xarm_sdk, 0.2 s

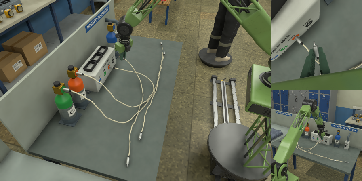R 944 166 105, 16 -5 -99, -27 -96 0, 13. Base. Camera 428 1042 797, 31 -65 -69, -90 -43 0
arm.set_servo_cartesian([944.2, 166.0, 104.7, 179.9, -9.8, -15.9])
arm.set_gripper_position(106)
base.move(0.0, 0.0, 0.0)

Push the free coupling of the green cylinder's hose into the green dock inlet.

arm.set_servo_cartesian([936.7, 208.7, 99.7, 179.9, -9.8, -6.4])
arm.set_gripper_position(0)
base.move(0.0, 0.2, 0.0)
